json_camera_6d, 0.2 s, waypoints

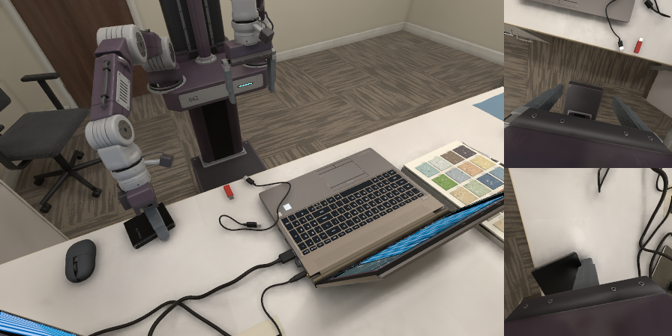R -216 158 625, 25 87 43, 43 30 -85, 0. L 0 -215 736, 8 70 71, -92 32 -22, 110. Camera 555, -8 -70 -71
{"right": {"position": [-0.216, 0.158, 0.625], "rotation": [0.866, -0.398, 0.303, 0.434, 0.295, -0.851], "gripper": 0.000}, "left": {"position": [0.000, -0.215, 0.736], "rotation": [0.379, 0.637, -0.671, -0.922, 0.322, -0.216], "gripper": 0.110}}

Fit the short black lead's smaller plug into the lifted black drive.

{"right": {"position": [-0.217, 0.155, 0.624], "rotation": [0.866, -0.398, 0.302, 0.433, 0.297, -0.851], "gripper": 0.000}, "left": {"position": [0.000, -0.208, 0.736], "rotation": [0.395, 0.626, -0.672, -0.915, 0.331, -0.229], "gripper": 0.102}}
